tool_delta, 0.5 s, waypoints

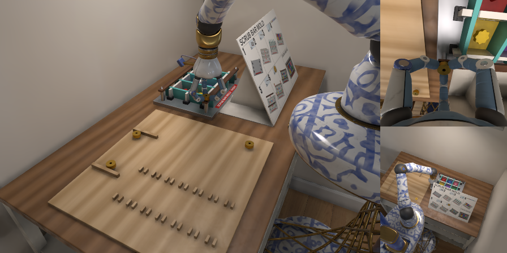R 47 454 784, -1 100 -1, 81 1 59, 20, tips 0 -18 132, 16 9 132, -15 9 132. Base. Camera 522, -1 59 81, 100 2 0

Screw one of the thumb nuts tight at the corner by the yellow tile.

R501500500500500604497t500500500i499500500m500500500 B500500500
